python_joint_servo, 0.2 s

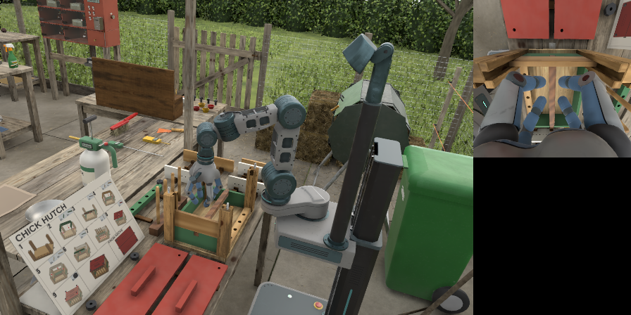R joints -39 10 -8 123 3 65 71, 434 228 211, 1 -2 -100, 71 -70 2, 40, tips 0 -29 157, 29 0 157, 0 30 157, -29 0 157. Torso joints 584. Base. Camera 4 1245 950, 26 -85 -45, -94 -33 8
arm.servo_j([-0.674, 0.168, -0.142, 2.148, 0.052, 1.131, 1.234])
arm.gripper.move(0.040)
arm.move_thumb(0.000, -0.029, 0.157)
arm.move_index(0.029, 0.000, 0.157)
arm.move_middle(0.000, 0.030, 0.157)
arm.move_ring(-0.029, 0.000, 0.157)
torso.move(0.584)
base.move(0.000, 0.000, 0.000)

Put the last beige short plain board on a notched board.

arm.servo_j([-0.560, 0.202, -0.268, 2.252, 0.047, 1.159, 1.100])
arm.move_index(0.030, 0.000, 0.157)
arm.move_ring(-0.030, 0.000, 0.157)
